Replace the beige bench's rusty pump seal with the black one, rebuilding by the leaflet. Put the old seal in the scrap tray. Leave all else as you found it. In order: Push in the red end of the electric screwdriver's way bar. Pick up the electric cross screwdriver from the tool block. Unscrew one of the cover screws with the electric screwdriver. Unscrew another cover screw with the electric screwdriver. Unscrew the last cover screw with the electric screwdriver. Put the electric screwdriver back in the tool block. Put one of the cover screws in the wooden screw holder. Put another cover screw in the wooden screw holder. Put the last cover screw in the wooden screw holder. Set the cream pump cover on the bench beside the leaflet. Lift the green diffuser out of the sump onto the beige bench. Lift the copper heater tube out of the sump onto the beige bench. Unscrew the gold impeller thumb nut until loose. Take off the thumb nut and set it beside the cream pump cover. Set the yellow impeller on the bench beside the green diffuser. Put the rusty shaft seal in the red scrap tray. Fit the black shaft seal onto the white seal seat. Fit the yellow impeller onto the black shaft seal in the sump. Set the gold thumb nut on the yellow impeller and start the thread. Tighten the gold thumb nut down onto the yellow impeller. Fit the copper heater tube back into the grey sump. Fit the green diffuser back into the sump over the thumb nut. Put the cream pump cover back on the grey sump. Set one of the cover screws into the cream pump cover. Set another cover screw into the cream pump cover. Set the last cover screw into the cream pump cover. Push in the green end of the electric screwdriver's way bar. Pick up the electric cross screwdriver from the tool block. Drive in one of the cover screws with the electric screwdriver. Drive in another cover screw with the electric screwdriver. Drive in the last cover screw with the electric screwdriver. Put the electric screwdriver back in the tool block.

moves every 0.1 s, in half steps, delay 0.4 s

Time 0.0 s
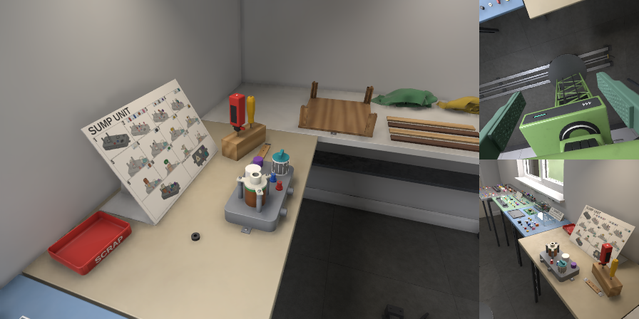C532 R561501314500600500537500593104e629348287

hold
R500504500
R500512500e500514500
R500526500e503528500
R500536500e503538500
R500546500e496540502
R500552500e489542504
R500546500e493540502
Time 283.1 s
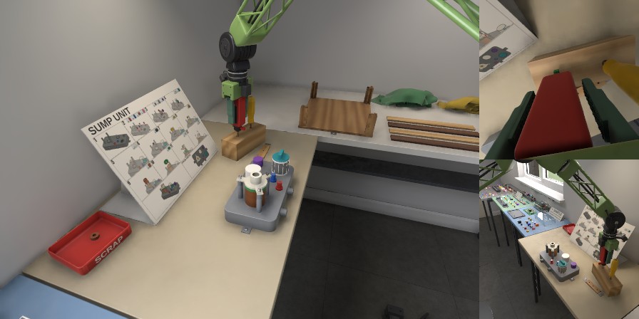C532 R497603479498600500560501580062e553469405

R500500500
hold
R500500500500500500460
R500500500500500500460
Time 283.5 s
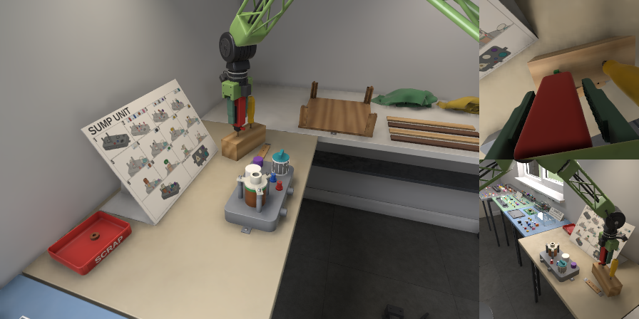C532 R497603479498600500559501581062e553469405

R500500500500500500490
R500500500500500500490
R500500500500500500490
hold
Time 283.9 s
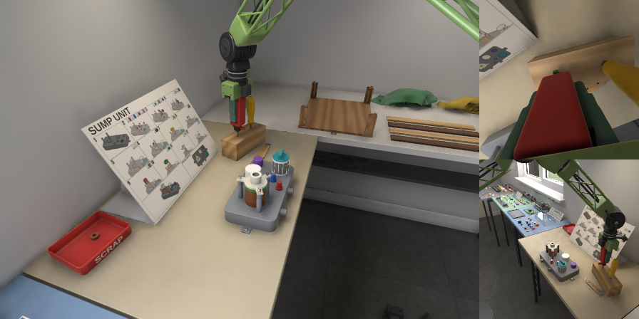C532 R497603479498600500559501581042e553469405

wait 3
R498486499498500499500
R497468500498500496500
R497448500
R498436499
R501428498
R501428496
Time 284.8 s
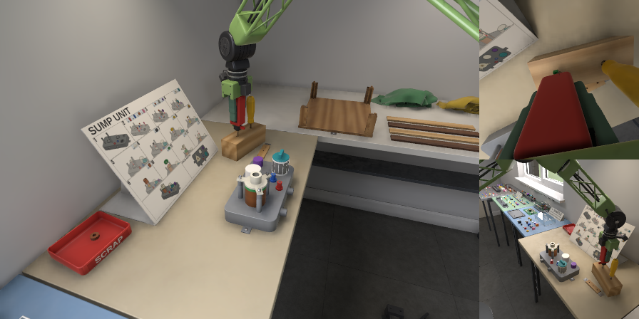C532 R497601479499600500559501581041e553469405

R506434479
R513442454
R521456428
R526474408
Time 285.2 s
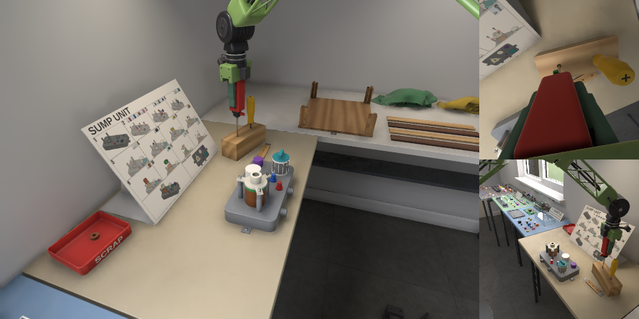C532 R496587479500600500559500581041e555462402

R526484401
R527484400
R529482401
R529482401
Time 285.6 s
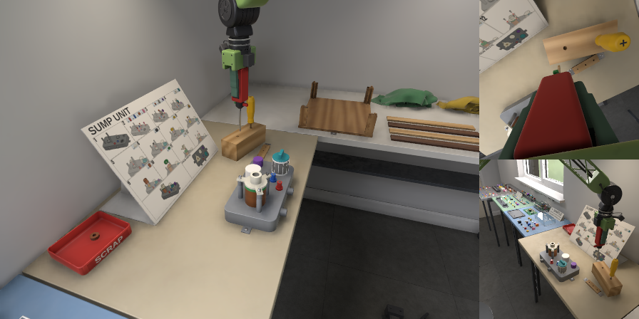C532 R500576467500600500559500581041e559450393

R529484401
R529484401
R527482400
R527482400
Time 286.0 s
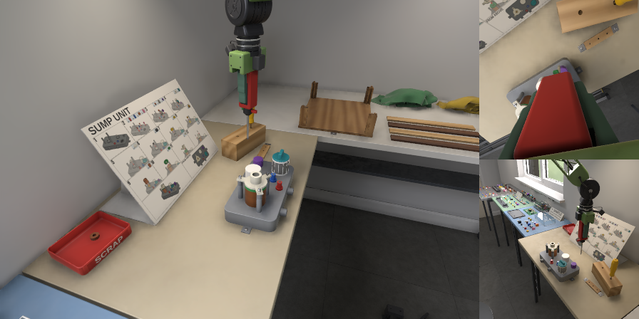C532 R506573444499600500559500581041e563436380

R528484402
R527490410
R518510438
R509528469
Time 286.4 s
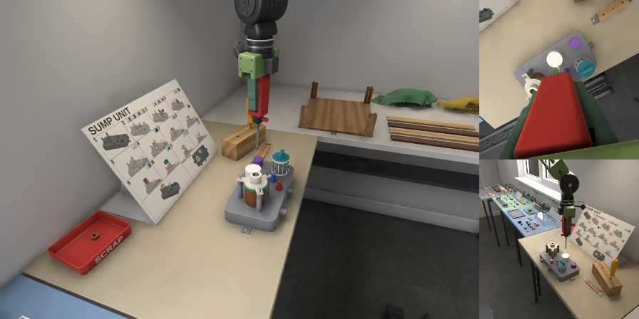C532 R513570422500600500559500581041e568424366

R502522491
hold
hold
R499500502
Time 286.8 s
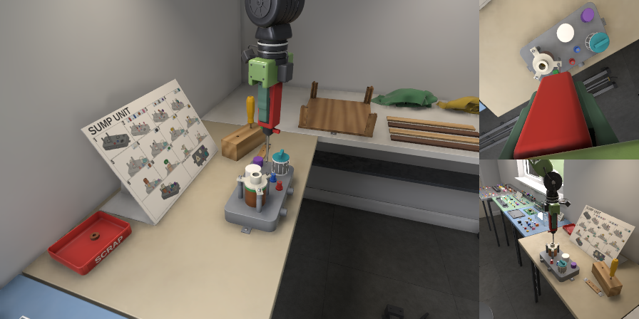C532 R517570406500600500559500581041e571417356

hold
hold
hold
R500510500
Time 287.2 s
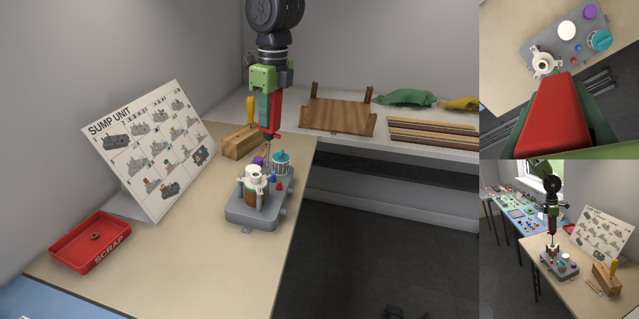C532 R517572405500600500559500581041e570418356

R502518501
R502518501
R501512498
R500510500
R500510500
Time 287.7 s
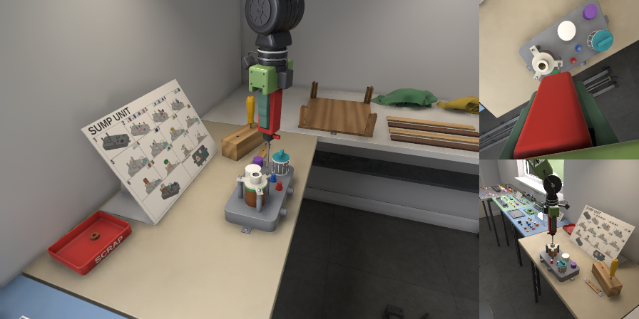C532 R518573405500600500559500581041e569419357

R500512500
hold
R500514500
hold
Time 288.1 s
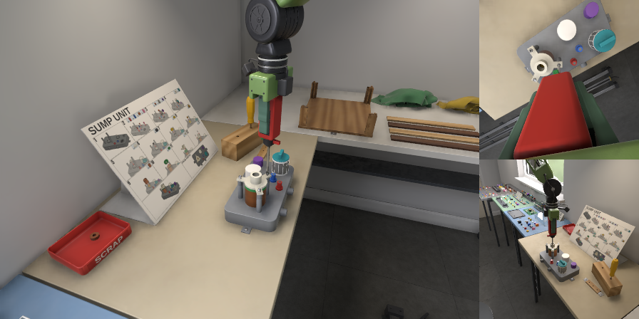C532 R518576405500600500559500581041e568420358

hold
R500516500
hold
hold
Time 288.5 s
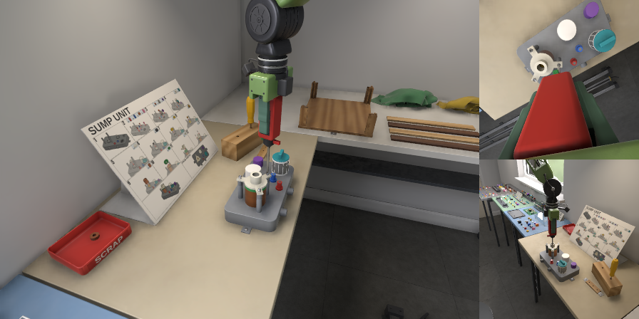C532 R518577405500600500559500581041e568420358

hold
hold
hold
hold
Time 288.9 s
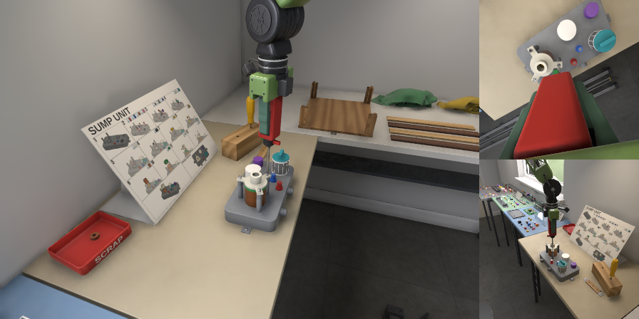C532 R518577405500600500559500581041e567420358

hold
R500514500
hold
R500514500
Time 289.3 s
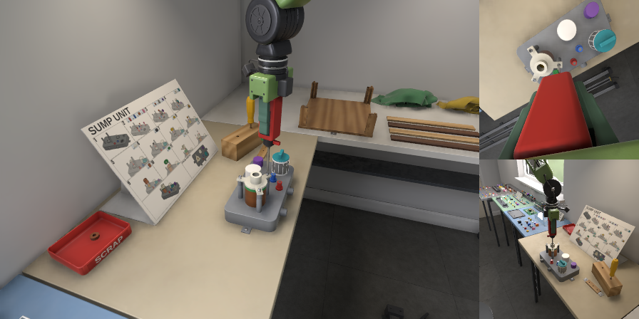C532 R518577405500600500559500581041e567420358

hold
R500514500
hold
hold
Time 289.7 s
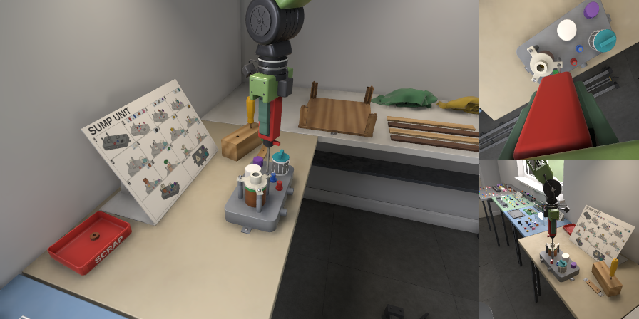C532 R518577405500600500559500581041e567420359

R500514500
hold
hold
hold
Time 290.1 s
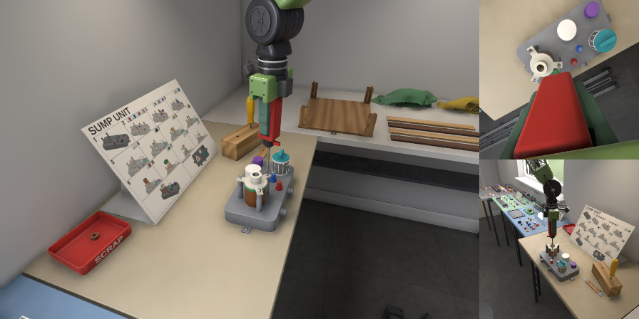C532 R518577405500600500559500581041e567421359

hold
hold
hold
hold
